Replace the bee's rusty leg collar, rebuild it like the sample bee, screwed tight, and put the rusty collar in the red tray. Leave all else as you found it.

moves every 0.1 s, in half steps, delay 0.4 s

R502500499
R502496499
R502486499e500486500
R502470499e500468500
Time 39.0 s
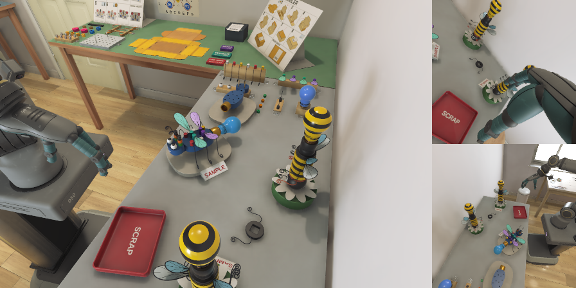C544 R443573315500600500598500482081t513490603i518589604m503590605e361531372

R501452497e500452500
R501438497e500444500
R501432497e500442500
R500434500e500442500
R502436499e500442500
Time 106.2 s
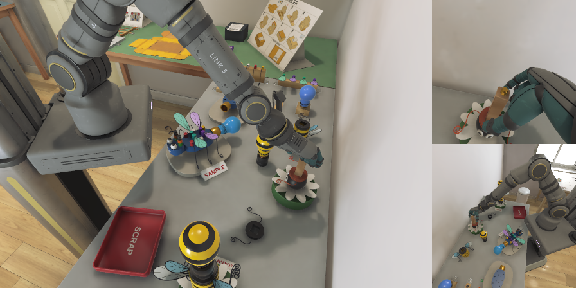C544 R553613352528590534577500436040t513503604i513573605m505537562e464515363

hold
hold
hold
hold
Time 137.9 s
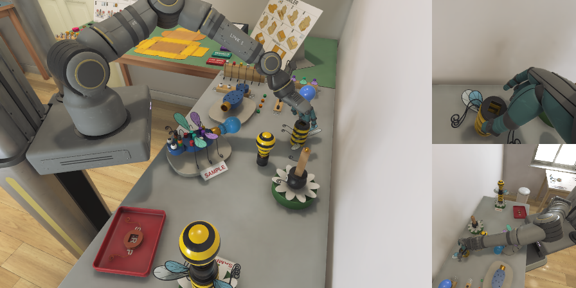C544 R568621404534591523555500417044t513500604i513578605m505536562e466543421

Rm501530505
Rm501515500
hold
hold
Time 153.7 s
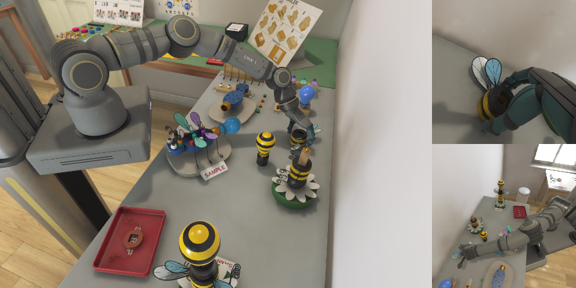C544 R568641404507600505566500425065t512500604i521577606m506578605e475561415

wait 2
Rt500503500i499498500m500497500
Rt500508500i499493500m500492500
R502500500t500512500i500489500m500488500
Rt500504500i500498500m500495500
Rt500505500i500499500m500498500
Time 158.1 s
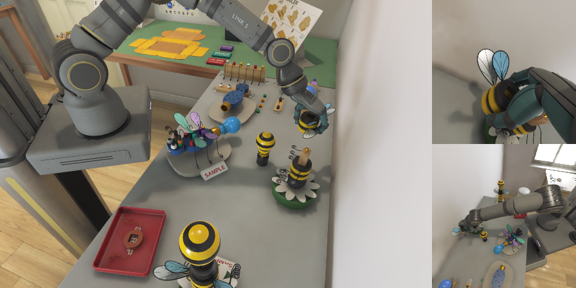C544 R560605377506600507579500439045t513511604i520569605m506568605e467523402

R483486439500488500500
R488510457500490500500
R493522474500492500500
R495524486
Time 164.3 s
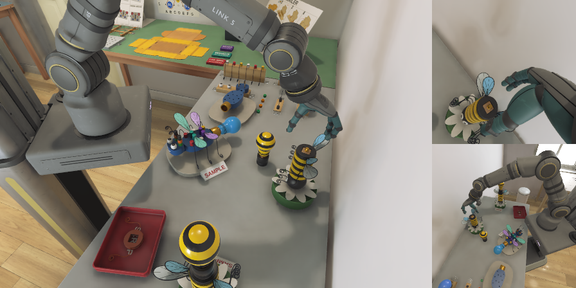C544 R551590355491599508599510489073t512497605i520582605m506582605e459511369

R484494531497452512500
R482498535495452512500
R480502539495454510500
R476508541493454510500
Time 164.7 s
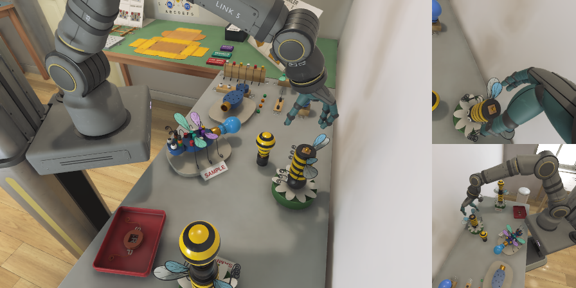C544 R549586358483599503598516515073t512497605i520582605m506582605e460512366

R474512543492454508500
R474516545492452508500
R474520547492452508500
R472524547490452508500
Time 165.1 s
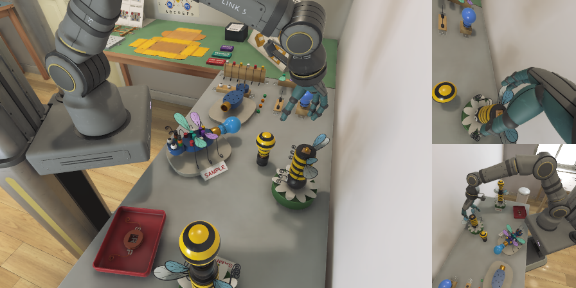C544 R547586362478597496590522537073t512497605i520582605m506582605e461513366

R472528545490454508500
R474530543490454506500
R478534539490454506500
R480538535490452504500
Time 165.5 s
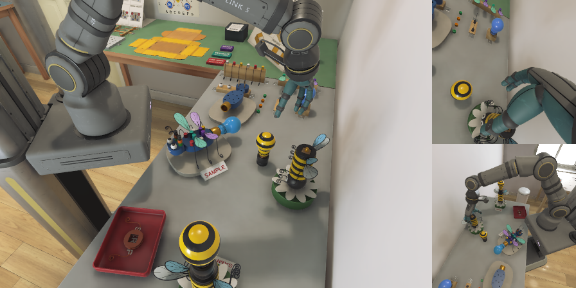C544 R542588370476596485575529560073t512497605i520582605m506582605e461513367

R483542529488452505500
R485544525488452505500
R487548521488454503500
R489550517488454503500
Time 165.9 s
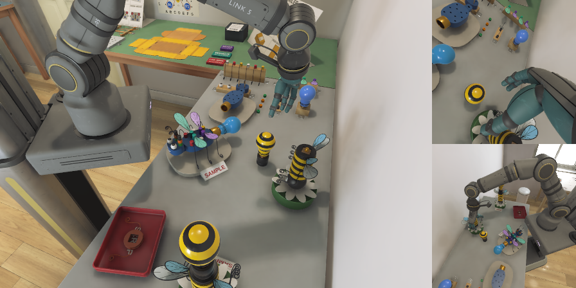C544 R538593377477594473556535575073t512497605i520582605m506582605e463514369

R493548510490458501500
R494542506490464501500
R498530502494474500500
R498518502
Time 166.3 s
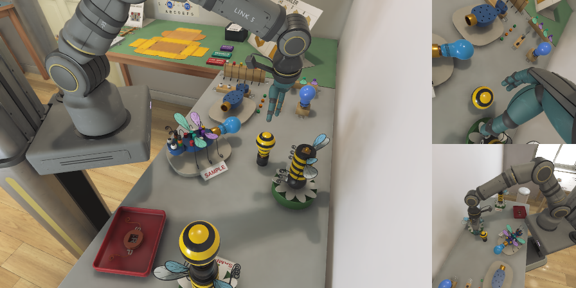C544 R535600381484591462534541585073t512497605i520582605m506582605e465516370

hold
hold
hold
hold
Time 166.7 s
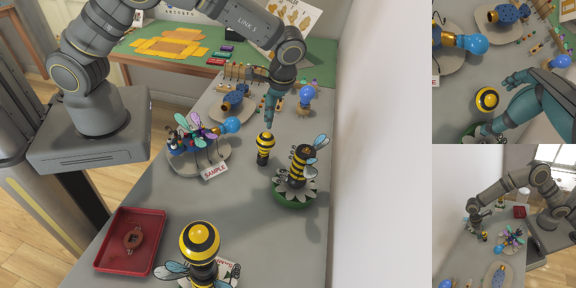C544 R535607382492589454515546587073t512497605i520582605m506582605e468518371

R500508498t500502500i500499500m500499500
R502518498t500506501i499497501m500497500
R502538496t500501500i500499500m500499500
R502556498t500498500
R500564498t500497499
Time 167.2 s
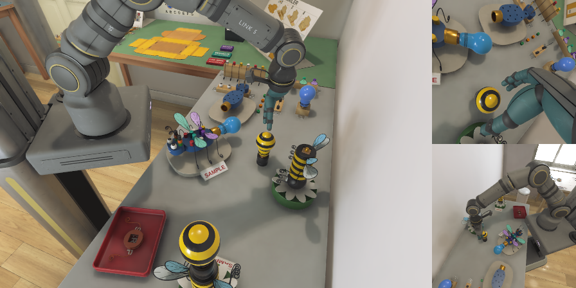C544 R535608382493588454513547588073t512497605i520582605m506582605e468519371

R500566498
R500554498
R500540498
R500522500
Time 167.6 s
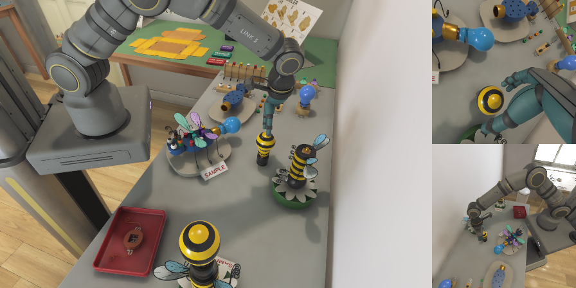C544 R535614382493588454513547588070t512498605i520581606m506580605e470521371

R500510500
hold
hold
hold
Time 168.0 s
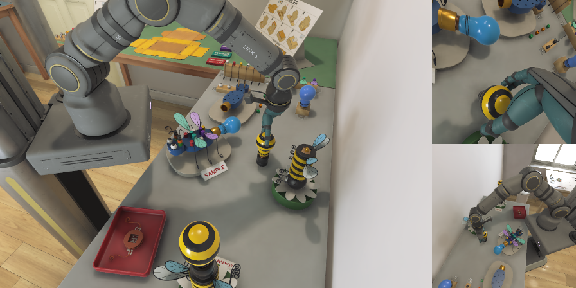C544 R535623382493588454513547588071t512497604i520581605m506581605e473525371

Rt500504500i500498500m500497500
Rt500510500i500492500m500492500
Rt500512500i500489500m500489500
Rt500504500i500499500m500499500
Rt500507500i499498500m500498499
Rt501511500i499496500m500496499
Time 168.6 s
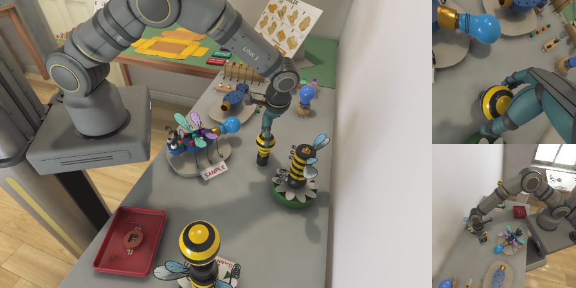C544 R535623382493588454513547588069t512498604i520580605m506580605e474526371

Rt501512500
Rt501513499i500493500m500493500
hold
Rt500512499
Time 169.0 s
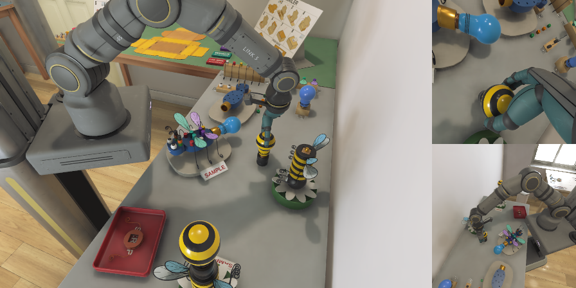C544 R535623382493588454513547588055t512506604i520574606m506574605e474525371

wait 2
R500498498
R500492498
R500482498
R500466500
R500454500
R500454500
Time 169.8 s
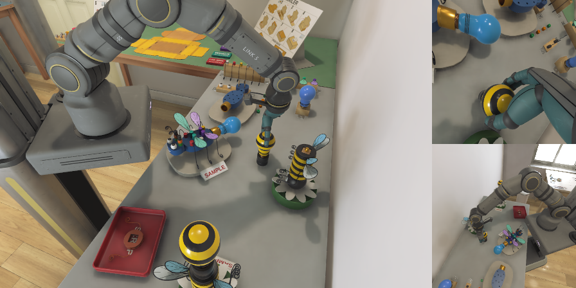C544 R535623382493588454513547588052t513508605i520573606m506572605e474525371

R500462500
hold
R500488500
hold
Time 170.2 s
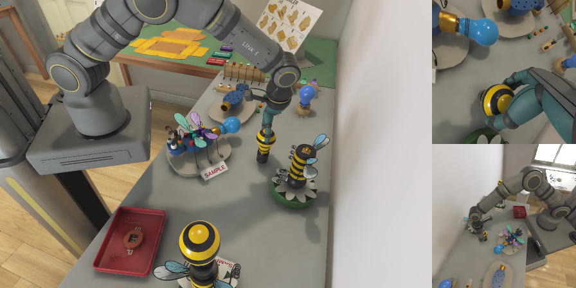C544 R535619382493589454513547588052t512508605i520573606m506573605e472523371

hold
hold
R500488500500494500500
R500476498500488500500
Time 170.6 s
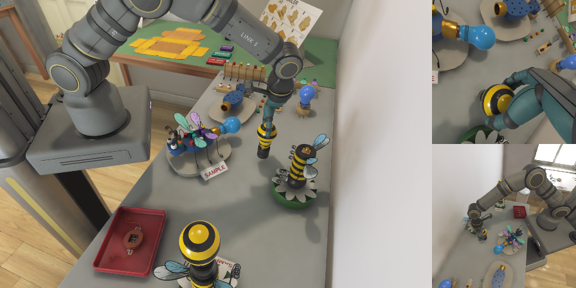C544 R535615382493588454513547588052t512508605i520573606m506573605e471521371

R500454496500476500500
R502438494500468500500
R503426490500460500500
R507422484500456500500
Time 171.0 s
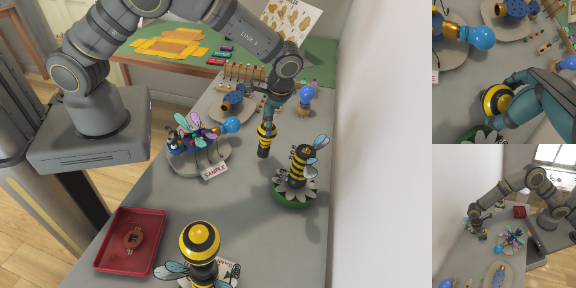C544 R535614382493588454512547588052t512508605i520573606m506573605e471521371

R511422477500454500500
R515424471500452500500
R516428467500452500500
R520432461500454500500
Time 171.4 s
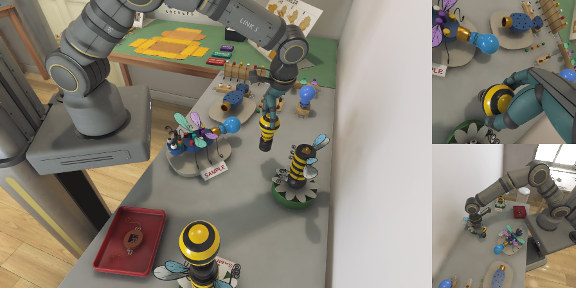C544 R535604381502588453496547588052t512508605i520573606m506573606e468519370

R524436457502454500500
R528438451502454500500
R531442444502454500500
R533444438500454500500
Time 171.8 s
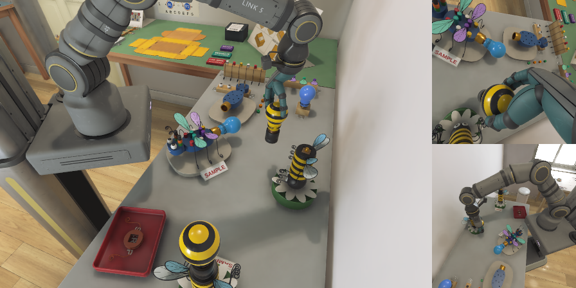C544 R538592376514589456473547584052t512508605i520573606m506573606e466517369

R537448436500454498500
R539450434500452498500
R539454434500452500500
R537462438500454500500
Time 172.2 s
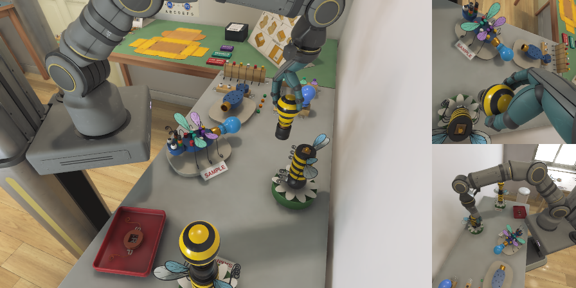C544 R542584370524589461455546577052t512508605i520573606m506573606e468520366

R529484446500454500500
R520506459500456500500e547606520
R513520473500464500500e522560509
R507524486500472500500e500508494
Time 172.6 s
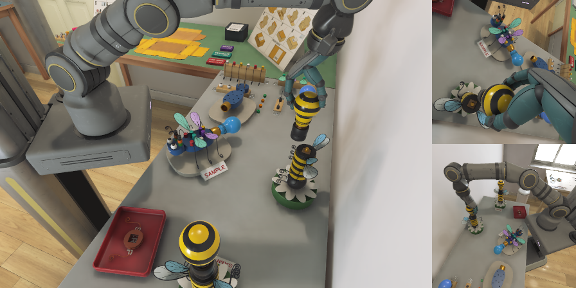C544 R549575359534589470435545561052t512508605i520573606m506573606e474527364

R504518494e487482489
Re490482491
R500502500500496498500e494488496
Re496494498
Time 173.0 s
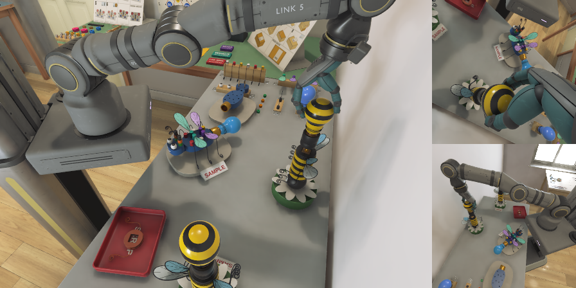C544 R553575353540589479423545544052t512508605i520573606m506573606e482543367

hold
R498498500500500500500
hold
hold
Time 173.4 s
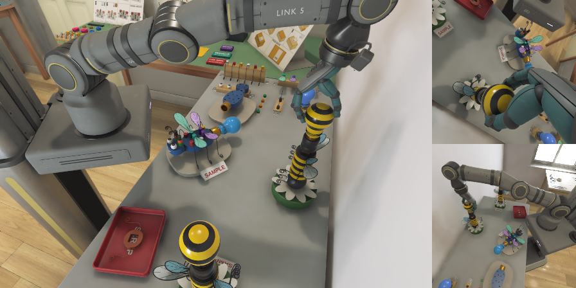C544 R553577352541589481420545540052t512508605i520573606m506573606e481541365

hold
R500504500
R500508502t502517498i499491499m499491498
R500514502t502518498m499490498
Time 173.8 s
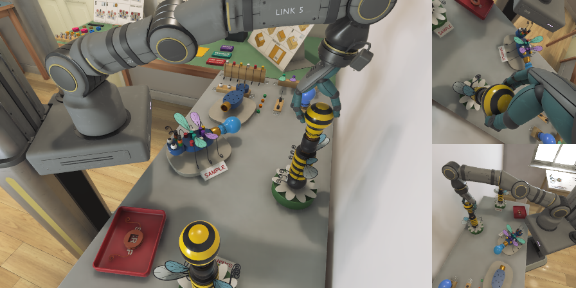C544 R553577352541589482420545540052t512508605i520573606m506573606e481540365

R500514502500502500500
R500510502500516500500i499491500
R502504502500534500500
R502502502500558500500
R504502502500580500500
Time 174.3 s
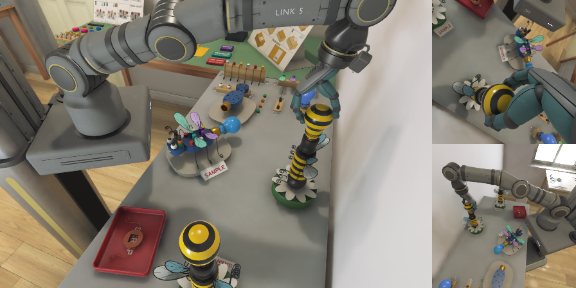C544 R553579353542589482420545540051t513508605i520572605m505572605e480539365

R504502502500608500500
R506502502500630500500
R506502502502646500500
R508502502502652500500
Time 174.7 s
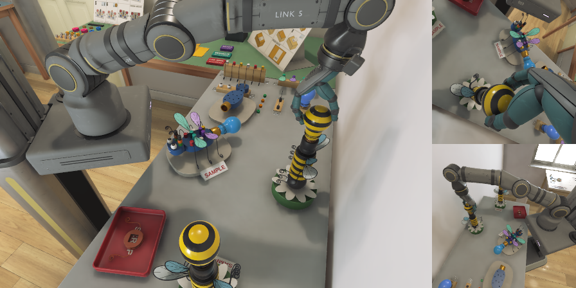C544 R553580353538589475427546551051t513508605i520572605m505572605e480539364

R508500500502654500500
R508502498502654500500
R508502496502656500500
R508502494500656500500
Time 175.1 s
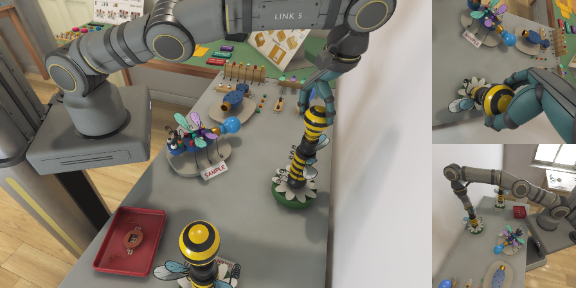C544 R553580353516589457473546584051t512508605i520572605m505572605e480539364

R506502494500656500500
R504502492500654500500
R504500492500654500500
R501500490500654500500
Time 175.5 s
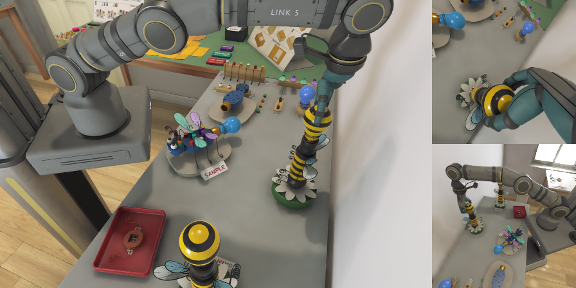C544 R553580353479589460545546577051t512508605i520572605m505572605e477534363

R500502492500654500500
R498502492500656500500
R496502492498656500500t501518498m501491499
R494502494498656500500
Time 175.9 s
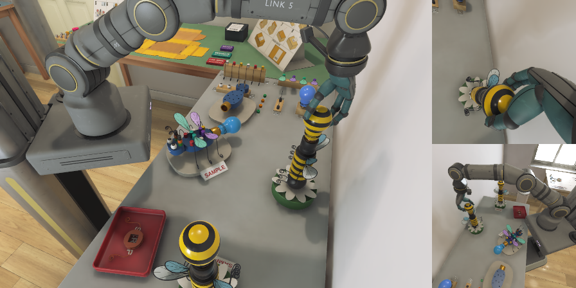C544 R553580353455589489587546517051t512508605i520572605m505572605e475529365

R494502496498654500500
R492502496498654500500
R492502498500654500500
R492502500500656502500
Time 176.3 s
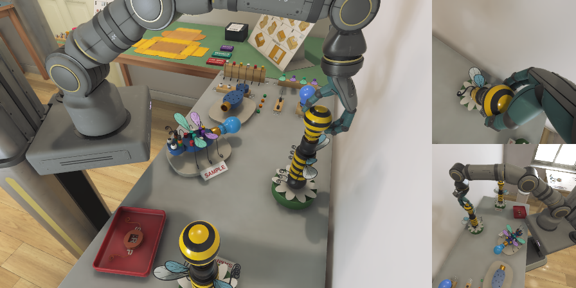C544 R553580353460589523575546453051t512508605i520572605m505572605e474526369

R492502502500656502500
R492502504500656502500
R494502504500654502500
R494502506500650502500
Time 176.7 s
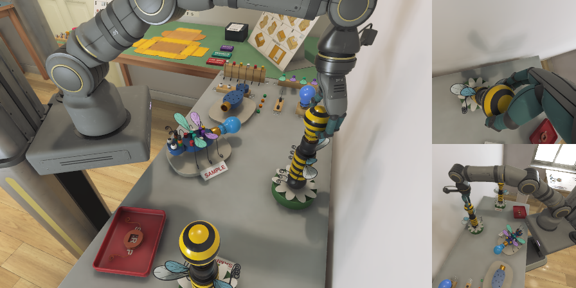C544 R553580353495589546505546411051t511508605i520572605m506572605e475527373

R496502506500634502500t503518498
R498502506500610502500
R500502504500574502500
hold
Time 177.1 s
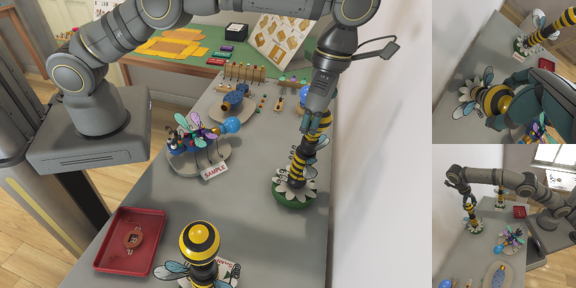C544 R553580353531589534437546438051t511508605i520572605m506572605e477530374

hold
hold
Rt504518498
hold
